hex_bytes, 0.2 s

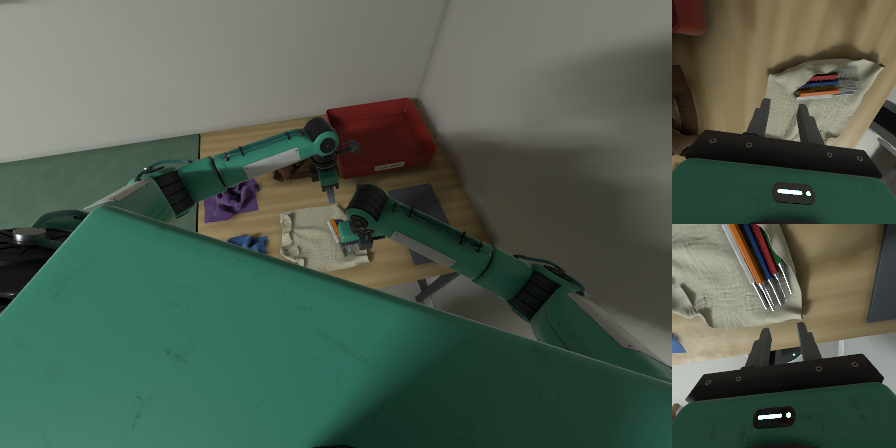R 63 676 288, 0 100 0, 98 0 20, 37. L -19 678 462, 9 99 -13, 20 -15 -97, 38. Base. Head 18 62. Camera 778, 0 88 47, 100 0 0

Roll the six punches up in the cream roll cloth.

7E88CC8377F47FC7FFA658BF7FD82D80A79D809A62800800800800800
